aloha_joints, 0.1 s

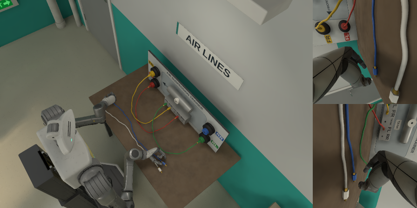R joints 2 21 -48 111 -48 -84 11, 494 -238 823, 29 -79 -54, 94 34 0, 19, tips 15 26 134, 17 76 135, 7 47 80, -11 44 71. L joints -12 26 -22 115 -41 -66 5, 474 428 822, 19 82 -54, -97 23 1, 19, tips 14 -26 134, 16 -76 135, 7 -47 80, -11 -43 71. Torso joints 760. Base. Camera 131 -603 2493, 31 39 -87, 80 -61 1
[-0.205, 0.461, -0.385, 2.004, -0.709, -1.149, 0.079, 0.19, 0.014, -0.026, 0.134, 0.016, -0.076, 0.135, 0.007, -0.047, 0.080, -0.011, -0.043, 0.071, 0.039, 0.370, -0.841, 1.944, -0.833, -1.471, 0.194, 0.19, 0.015, 0.026, 0.134, 0.017, 0.076, 0.135, 0.007, 0.047, 0.080, -0.011, 0.044, 0.071, 0.760, 0.000, 0.000, 0.000]

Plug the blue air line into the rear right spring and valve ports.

[-0.200, 0.451, -0.386, 1.993, -0.718, -1.156, 0.084, 0.18, 0.015, -0.028, 0.134, 0.016, -0.076, 0.135, 0.006, -0.046, 0.080, -0.011, -0.043, 0.071, 0.037, 0.371, -0.841, 1.937, -0.834, -1.465, 0.201, 0.18, 0.015, 0.027, 0.134, 0.016, 0.076, 0.135, 0.006, 0.047, 0.080, -0.011, 0.044, 0.071, 0.760, 0.000, 0.000, 0.000]
